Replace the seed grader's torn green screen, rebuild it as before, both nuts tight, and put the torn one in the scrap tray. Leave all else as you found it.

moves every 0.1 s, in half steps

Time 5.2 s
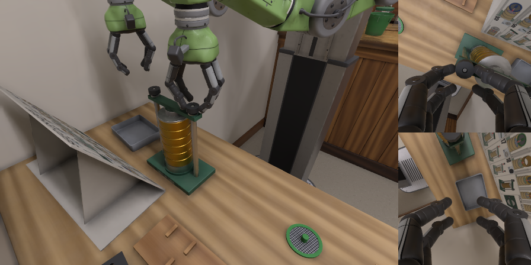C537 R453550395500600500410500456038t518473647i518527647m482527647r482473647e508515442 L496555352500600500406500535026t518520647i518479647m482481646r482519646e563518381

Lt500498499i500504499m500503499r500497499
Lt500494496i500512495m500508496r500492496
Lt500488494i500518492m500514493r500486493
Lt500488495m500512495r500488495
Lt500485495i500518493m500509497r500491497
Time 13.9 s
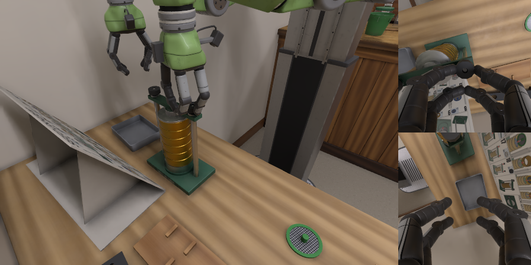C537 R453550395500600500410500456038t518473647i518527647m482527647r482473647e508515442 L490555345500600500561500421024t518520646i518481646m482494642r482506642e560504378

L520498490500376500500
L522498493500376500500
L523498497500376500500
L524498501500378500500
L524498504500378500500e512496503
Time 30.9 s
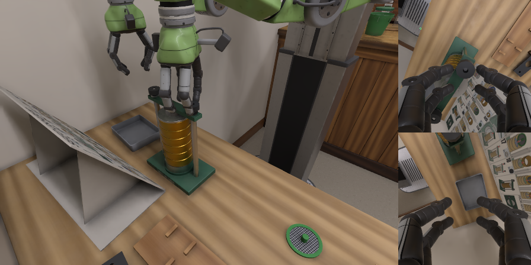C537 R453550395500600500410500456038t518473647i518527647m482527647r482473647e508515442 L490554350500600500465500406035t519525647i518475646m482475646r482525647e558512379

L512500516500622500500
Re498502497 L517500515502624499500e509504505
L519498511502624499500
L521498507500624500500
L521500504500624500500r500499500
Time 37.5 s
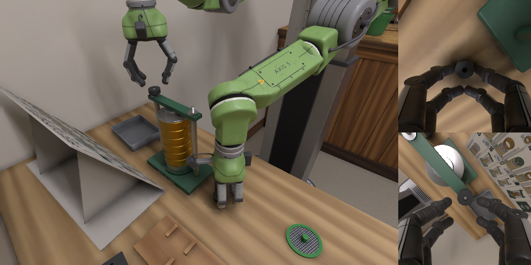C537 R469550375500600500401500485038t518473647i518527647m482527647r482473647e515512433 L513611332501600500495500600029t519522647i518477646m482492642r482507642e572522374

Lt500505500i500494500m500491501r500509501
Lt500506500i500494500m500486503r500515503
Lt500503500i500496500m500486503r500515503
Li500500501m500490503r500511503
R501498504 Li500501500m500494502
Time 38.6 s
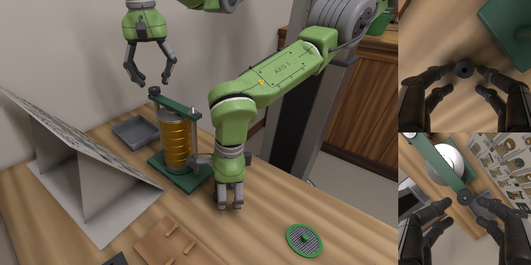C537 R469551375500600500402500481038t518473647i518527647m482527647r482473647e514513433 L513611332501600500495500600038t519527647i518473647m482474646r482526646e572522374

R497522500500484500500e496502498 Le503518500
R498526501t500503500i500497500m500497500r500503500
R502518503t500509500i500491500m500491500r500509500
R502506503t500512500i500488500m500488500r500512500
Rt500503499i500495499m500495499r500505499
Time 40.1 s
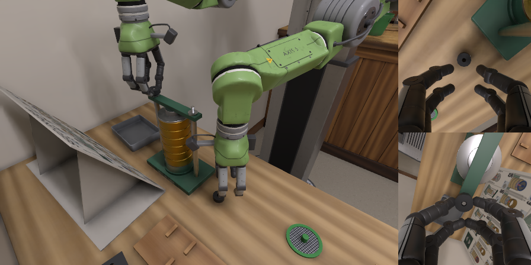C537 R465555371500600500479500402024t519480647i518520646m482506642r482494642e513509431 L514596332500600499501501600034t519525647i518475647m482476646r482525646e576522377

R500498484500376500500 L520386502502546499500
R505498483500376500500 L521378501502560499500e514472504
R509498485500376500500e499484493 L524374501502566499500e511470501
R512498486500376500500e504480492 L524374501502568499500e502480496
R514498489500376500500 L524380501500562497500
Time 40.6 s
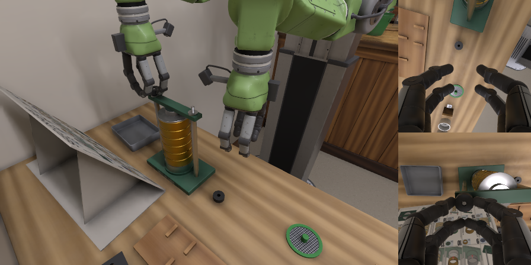C537 R467555367500600500578500438024t519480647i518520646m482506642r482494642e513503429 L519565333499600499552501585035t519526647i518474647m482475646r482526646e581516379

R517498492500376500500 L521390501500554497500
R520498497500376500500 L516416500502532496500
R520498500500376500500 L511444501
R519498505499376498500 L506472501502502499500
R519498508499376498500e509504508
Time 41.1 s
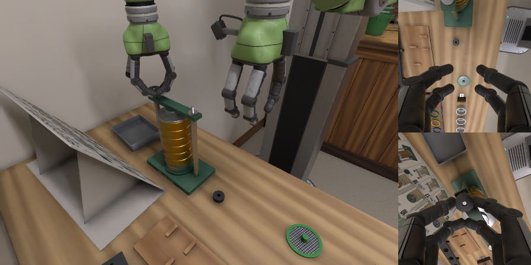C537 R471555367500600500590500543024t519480646i518520646m482506642r482494642e516499430 L522549333500600500568501574035t519525647i518474647m482475646r482526646e581508378

R517500512500376500500e510508510
R517498515500376500500e509506511
R512498519500376500500
R508498519500376500500e504502512
R503498520501376502500e503502510
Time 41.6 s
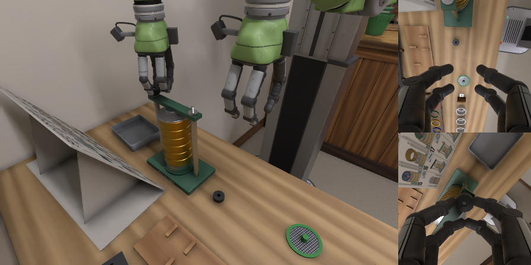C537 R474555370500600499502501600024t519480646i518520646m482506642r482494642e518500433 L522549332500600500568500574035t519525647i518474647m482475646r482526646e581508378

R500498520503376500500e499504508
R495498519502376499500
R494498518502382499500t500511496i501484494m500496498r500504498e495502507
R493498513500408500500t500504499i500494499m500499500r500501500
R495500509500440500500t500499500i500501500m500501500r500499500
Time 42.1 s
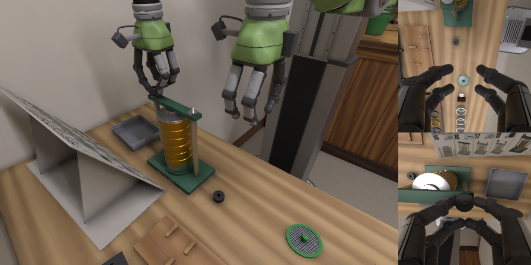C537 R472555374500600500419500559025t519479647i518521647m482507642r482493642e519501436 L522549332500600500568500574035t519525647i518474647m482475646r482526646e581508378

R499498506500470500500t500499500i500501500m500501500r500499500
R501500504t500499500i500502500m500502500r500498500
Rt500498500i500502500m500502500r500498500
Rt500495499i500505499m500508501r500492501
R501498502t500495500i500503500m500512503r500488503
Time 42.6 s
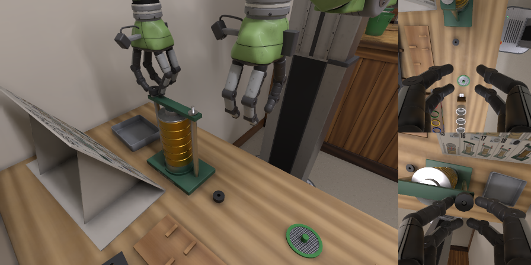C537 R472555374500600500414500552034t519475646i518525646m482512643r482488643e518500436 L522549332500600500568500574035t519525647i518474647m482475646r482526646e581508378

Rt500498500i500501500m500513504r500487504
R504498499500528500500m500510503r500490503
R511498494500574500500 Le500484500
R514498489500610500500m500503501r500497501
R512498486498622501500
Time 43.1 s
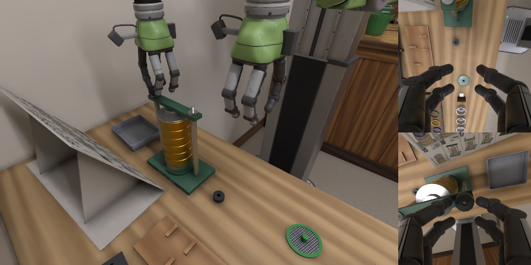C537 R474555372500600500455500589036t519474647i518525647m482524646r482476646e519502435 L522549332500600500568500574035t519525647i518474647m482475646r482526646e581506378

R506500485498624501500m500501500r500499500
R502498483500624500500m500501500r500499500
R498498484500624500500
R495500484498624501500
R492500486498624501500
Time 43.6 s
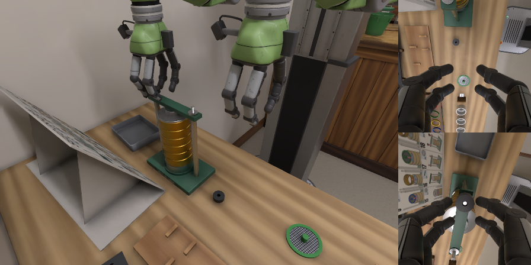C537 R473555368500600500560500580036t519474647i518525647m482525647r482475647e517507431 L522549332500600500568500574035t519525647i518474647m482475646r482526646e581506378

R490498490498624501500 L502498503
R486496496500624500500
R483498498500624500500
R483498501498624501500
R482498504498624501500
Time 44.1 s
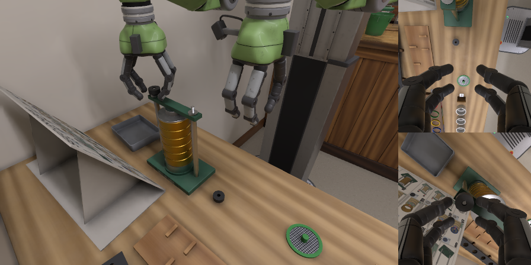C537 R469555366500600500598500481035t519474647i518525647m482525647r482475647e513510427 L522549332500600500568500574035t519525647i518474647m482475646r482526646e582506378

R485498510498622501500
R486498514500624500500
R490498516500624500500
R492498519498624501500
R496498521498624501500
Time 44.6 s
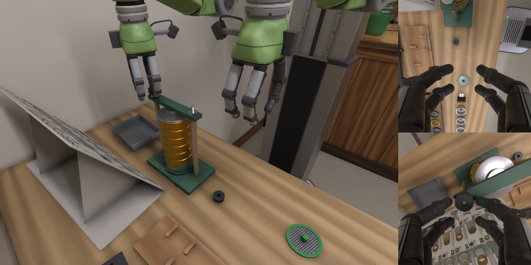C537 R465555369500600500527500404035t519474647i518525647m482525647r482475647e511514428 L522549332500600500568500574035t519525647i518474647m482475646r482526646e582506378

R499500521500624500500
R503498520499624498500
R508498519500624500500
R514500517500624500500
R517498515500622500500
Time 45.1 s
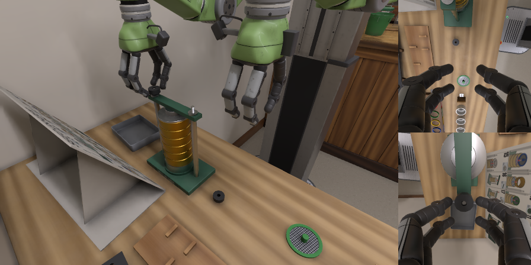C537 R467555374500600500425500434035t519474647i518525647m482525647r482475647e512519430 L522549333500600500568500574035t519525647i518474647m482475646r482526646e582506378

R514498512500604500500t499506500i500494500m500495500r500505500
R512498509500574500500t499511500i500489500m500489500r500511500
R509498505500542500500t500503499i500496499m500496499r500504499
R505498503500518500500t500505498i500491497m500491497r500509497
Rt500510495i500483493m500487494r500513494
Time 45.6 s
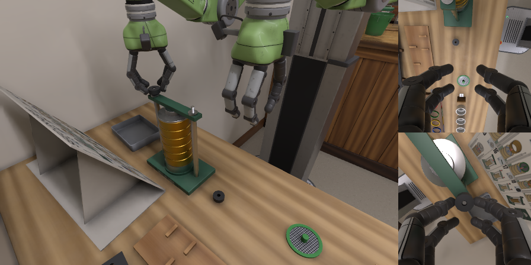C537 R469555375500600500403500476025t518479646i518521647m482515645r482485645e513521432 L522549332500600500568500574035t519525647i518474647m482475646r482526646e582506378

Rt500512495i500480492m500485494r500515494
Rt500514495i500479492m500488495r500512495
R498496501500472500500m500493498r500507498
R490496497500426500500
R487496493500390500500
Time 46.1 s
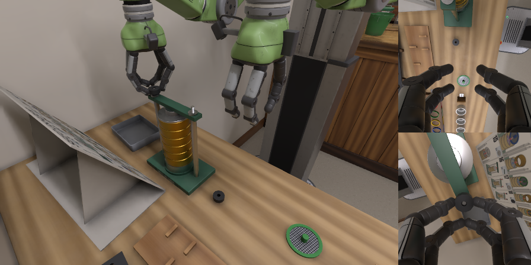C537 R467555374500600500416500445024t518480646i518519646m482506642r482494642e513520431 L522549333500600500568500574035t519525647i518474647m482475646r482526646e582506378

R487496490500376500500
R492496486500376500500
R496496485500376500500
R500496484500376500500
R503496485499376498500
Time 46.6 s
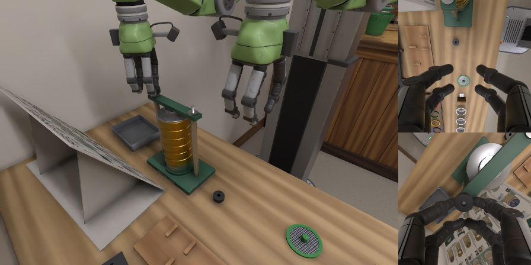C537 R465555370500600501512501401024t518480646i518519646m482506642r482494642e511514429 L522549332500600500568500574035t519525647i518474647m482475646r482526646e582506378

R506496485499376498500
R510496487498376501500
R514496489498378501500
R517496492500376500500
R519496495500376500500
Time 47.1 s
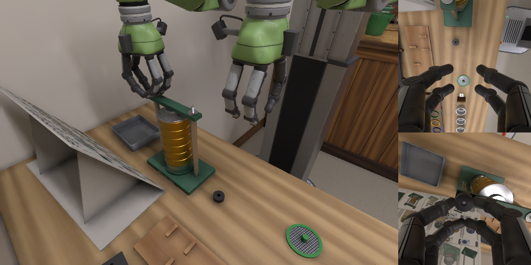C537 R468555366500600500594500467024t518480646i518520646m482506642r482494642e513510427 L522549332500600500568500574035t519525647i518474647m482475646r482526646e582506378

R520496500500376500500
R519496505500376500500
R519496508500376500500
R517496512500376500500
R514496514501376502500
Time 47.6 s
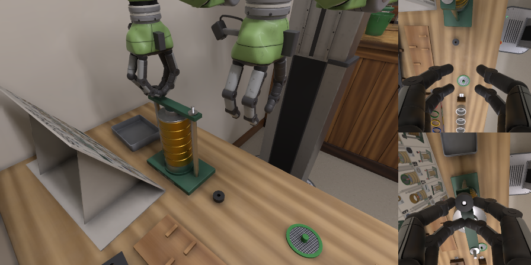C537 R473555367500600499571500570024t518480646i518520646m482506642r482494642e516507430 L522549332500600500568500574035t519525647i518474647m482475646r482526646e582506378

R511496517501376502500
R508496519500376500500
R505496522502376499500
R500496520501376502500
R496496521500376500500
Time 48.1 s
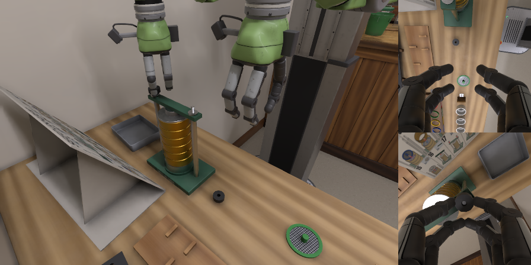C537 R474555372500600500469500595024t518480646i518520646m482506642r482494642e519504434 L522549332500600500568500574035t519525647i518474647m482475646r482526646e582506378

R492496519500376500500
R491496515500392500500t500507498i500489497m500497499r500503499
R493496511501424502500t500501500i500501500m500499500r500501500
R498498507500458500500t500499500m500501500r500499500
R500498503500482500500i500502500m500502500r500498500
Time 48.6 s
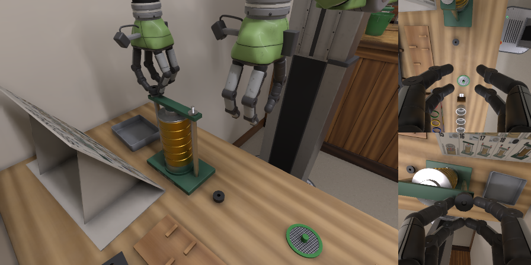C537 R472555374500600500415500552027t518478647i518522647m482507642r482493642e518500436 L522549332500600500568500574035t519525647i518474647m482475646r482526646e582506378

Rt500498500i500502500m500502500r500498500
Rt500498500i500502500m500503500r500497500
Rt500495500i500504500m500511502r500489502
Rt500497500i500502500m500513503r500487503
Rt500499500m500512503r500488503
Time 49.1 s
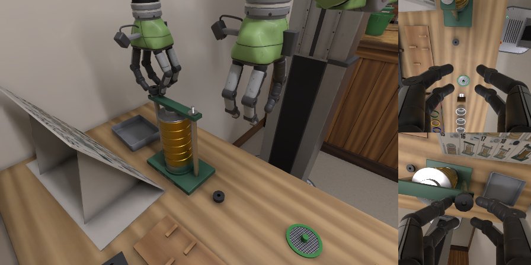C537 R472555374500600500414500552035t518474647i518525647m482519645r482481645e518500436 L522549333500600500568500574035t519525647i518474647m482475646r482526646e582506378

R504498502500512500500m500508502r500492502
R508498497500554500500
R511500491500598500500m500503501r500497501
R513500487500620500500
R509500485500624500500
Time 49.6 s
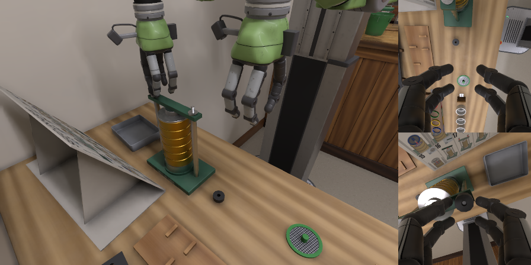C537 R474555372500600500467500594035t518474647i518525647m482525647r482475647e518503435 L522549333500600500568500574035t519525647i518474647m482475646r482526646e582506378

R505498483498624501500
R500498484498624501500
R496498485500624500500
R493498485500624500500
R490498487498624501500
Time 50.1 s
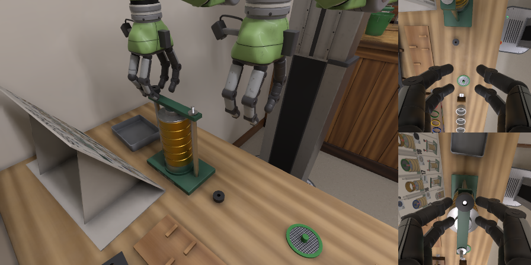C537 R473555367500600500570500571035t518474647i518525647m482525647r482475647e516507430 L522549332500600500568500574035t519525647i518474647m482475646r482526646e582506378

R487498493498624501500
R485498497500624500500
R483498501500624500500
R482498504498624501500
R483498508498624501500
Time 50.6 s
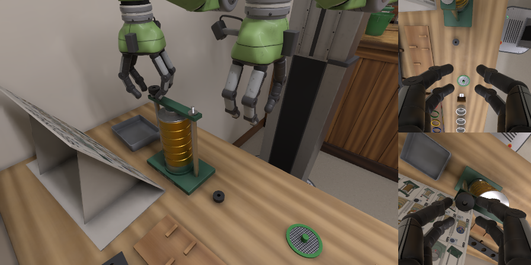C537 R468555366500600500595500468035t518474647i518525647m482525647r482475647e513511427 L522549332500600500568500574035t519525647i518474647m482475646r482526646e582506378

R486498511500624500500
R488498514500624500500
R491500517500624500500
R493498521498624501500
R499498521498624501500
